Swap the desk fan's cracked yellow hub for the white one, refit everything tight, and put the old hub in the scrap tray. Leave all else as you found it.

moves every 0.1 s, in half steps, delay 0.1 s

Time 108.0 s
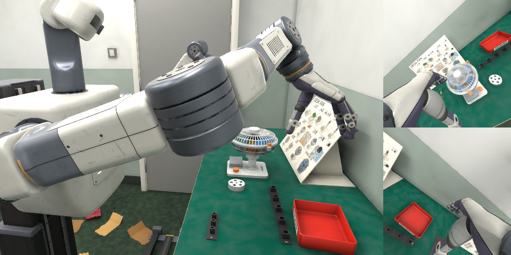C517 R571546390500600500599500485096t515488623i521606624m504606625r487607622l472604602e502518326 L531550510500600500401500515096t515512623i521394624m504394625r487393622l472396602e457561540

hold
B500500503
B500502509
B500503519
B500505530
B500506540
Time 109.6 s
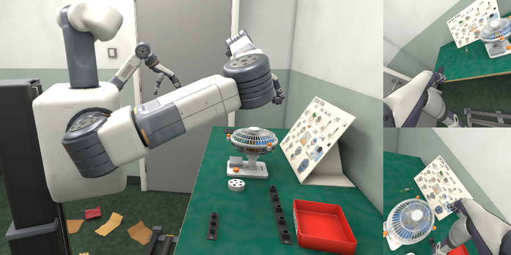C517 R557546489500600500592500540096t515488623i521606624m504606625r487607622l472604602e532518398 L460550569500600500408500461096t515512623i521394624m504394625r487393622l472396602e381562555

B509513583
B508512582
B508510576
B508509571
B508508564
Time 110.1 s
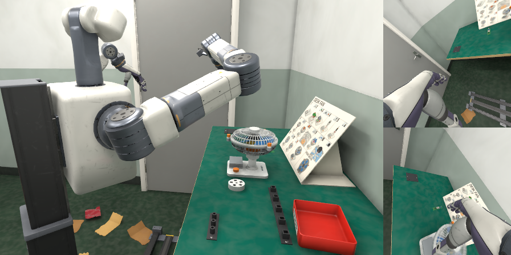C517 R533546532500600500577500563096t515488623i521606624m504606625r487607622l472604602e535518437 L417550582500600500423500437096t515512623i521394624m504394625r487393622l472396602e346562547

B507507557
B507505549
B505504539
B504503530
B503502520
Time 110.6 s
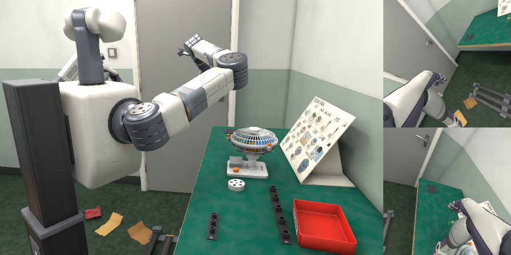C517 R516546552500600500567500575096t515488623i521606624m504606625r487607622l472604602e532518457 L394550583500600500433500425096t515512623i521394624m504394625r487393622l472396602e330562539

hold
hold
hold
hold
hold
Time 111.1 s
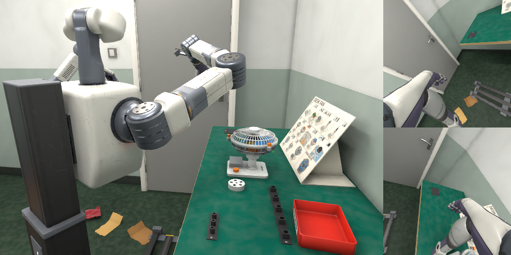C517 R514546555500600500565500576096t515488623i521606624m504606625r487607622l472604602e532518462 L391550583500600500435500424096t515512623i521394624m504394625r487393622l472396602e326561536

hold
hold
hold
hold
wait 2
R500502500e503496499 L500502500e501502498
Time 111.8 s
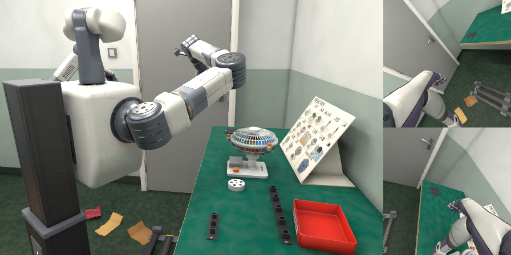C517 R513546555500600500565500576096t515488623i521606624m504606625r487607622l472604602e532518462 L390550583500600500435500424096t515512623i521394624m504394625r487393622l472396602e326561536

Re504490499 Le501502496
Re509486499 Le502500494
Re509484499 Le503500492
Re509482499 Le503500492
Re509480499 Le503500491
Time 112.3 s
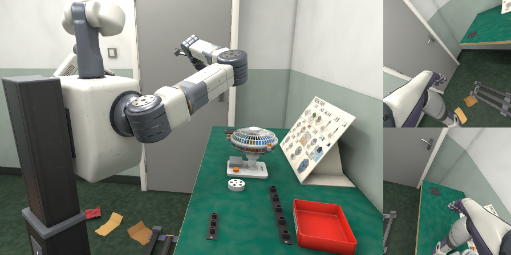C517 R513546555500600500565500576096t515488623i521606624m504606625r487607622l472604602e533516462 L390550583500600500435500424096t515512623i521394624m504394625r487393622l472396602e327561535

Re509480499 Le504498489
Re509478499 Le505496487
Re509478499 L500502500e504496484
Re508478501 Le504494482
Re508476501 Le505492481
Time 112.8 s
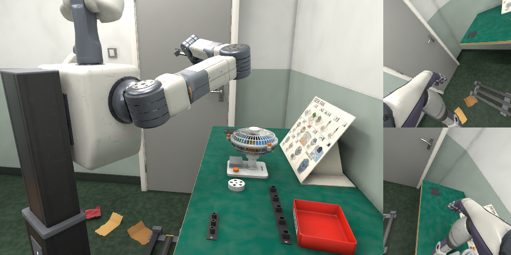C517 R513546555500600500565500576096t515488623i521606624m504606625r487607622l472604602e535510462 L390550583500600500435500424096t515512623i521394624m504394625r487393622l472396602e328560532

Re508474501 Le506492479
Re506472500 Le504490478
Re506474500 Le504488478
Re506476500 L500500500e504486478
Re504480501 Le503488480
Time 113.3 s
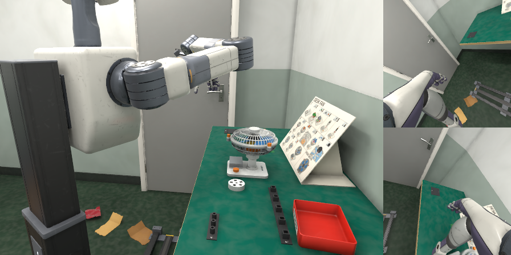C517 R513547555500600500565500576096t515488623i521606624m504606625r487607622l472604602e536505462 L390550583500600500435500424096t515512623i521394624m504394625r487393622l472396602e328558528

R500500500e504484501 Le502490484
Re502486501 Le502492488
L500498500
R500498500e502492501 Le500494494
hold
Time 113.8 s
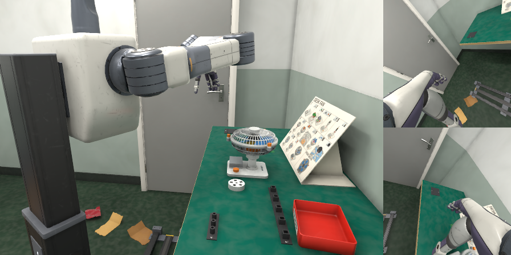C517 R513547555500600500565500576096t515488623i521606624m504606625r487607622l472604602e537501462 L391550583500600500435500424096t515512623i521394624m504394625r487393622l472396602e329556524

hold
hold
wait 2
Ri499500500m500495500r500499500
Ri497500500m500471496r500482501l500495503
Ri495500500m501447477r501452490l503467506
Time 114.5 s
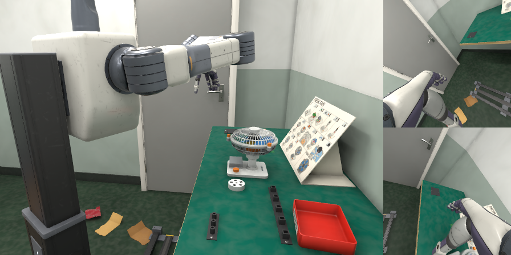C517 R513546555500600500565500576096t515488623i521606624m504603625r487606622l472604602e537501462 L391550583500600500435500424096t515512623i521394624m504394625r487393622l472396602e329556524

Ri495500500m502447460r502438461l507440489
Rm502469455r502456449l507443460
Rm501489471r501482461l502470455
Rm500499489r501498481l500495469
Rm500499497l501501489
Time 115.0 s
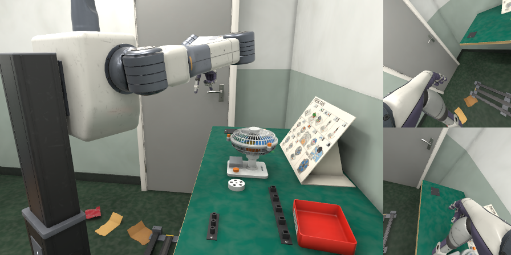C517 R513546555500600500565500576072t515488623i515605624m506544576r489540572l478538567e537501462 L390550583500600500435500424096t515512623i521394624m504394625r487393622l472396602e329556524

Rr500500495l501500496
Rr500500498 Lt507496501i500497499m500499500
Lt537474501i501491496m500491499r500496499
Lt558443487i503475486m500478495r499487495l497496497
Lt550418467i505470479m500461483r497472485l494491493
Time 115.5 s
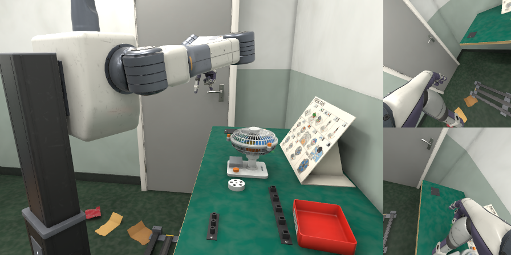C517 R513546555500600500565500576072t515488623i515605624m506543575r490540567l479539560e537501462 L391550583500600500435500424096t527506625i521391623m504391625r487392621l472396602e329556524

Lt510412453i505470475m500465479r496469480l490484486
Lt485438464i503484485r496479484l491484485
Lm501491491r498489489l493487487
Lt486488493i500497496l497495494
Ll499497496
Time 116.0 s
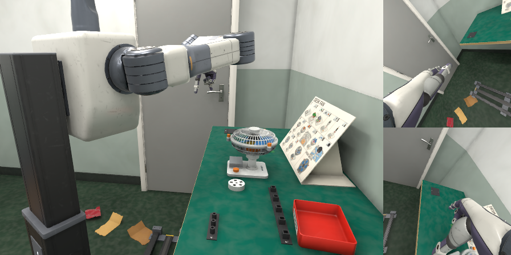C517 R513546555500600500565500576072t515488623i515605624m506543575r490540567l479539560e537501462 L391550583500600500435500424033t563401577i527358599m504349603r483358600l461379589e329556524

hold
R497502501501500503500 Li500499499l500500499
R491504501503502510500 Li500499499
R483508500506506519500e506504494
R475508499508508531500e510506491 Li500499498
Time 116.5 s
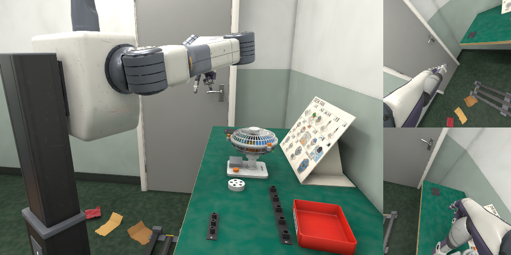C517 R513547555498600501565501576072t515488623i515605624m506543575r490540567l479539560e538501462 L390550583500600500435500424029t556396574i526358599m505347602r483355597l461378585e329556524

R466510500511512540500e514508486
R458508499511514551500e517514483
R451504499512520560500e522518476 Li500499499
R445496499513524571500e522518474 Li500499499
R441486498512530579500e527524467
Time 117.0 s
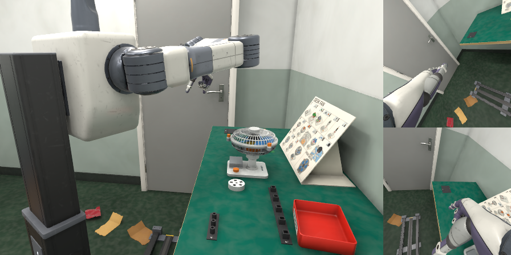C517 R503548555465593511570518570072t515488623i515605624m506543575r490540567l479539560e541504458 L390550583500600500435500424028t556396574i526360601m505347602r483355597l461378585e329556524

R442472496510534589500e528524463 Li501499498
R446458495506540600500e530528458 Li501498497
R455444494501544609500e529526455
R466428494497550618500e530530451
R485416495491552624500e529530449 Le500500500
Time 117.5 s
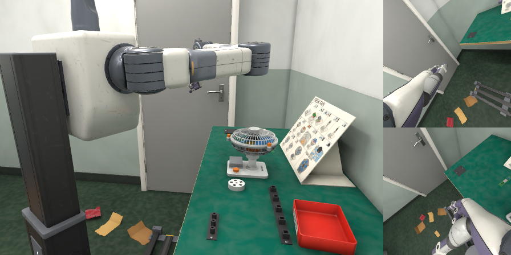C517 R488539555418547534558562553072t515488623i515605624m506543575r490540567l479539560e547509450 L391550583500600500435500424029t556396574i527357598m505347602r483355597l461378585e329556524

R506408494486554633500e529532444
R532406493478554641500e528532442
R558404492474556648500e525534437
R585414488470552651500e525532432
R607428481469550655500e521532431
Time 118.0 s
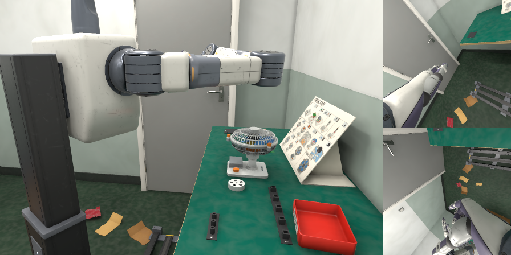C517 R494513555445461574474592529072t515488623i515605624m506543575r490540567l479539560e554517434 L390550583500600500435500424030t556396574i527357597m505347602r483355597l461378585e329555524

R628450476469548661500
R641468470468548663500
R648496462471546662500
R648520452475544661500e509524429
R643542441480544661500
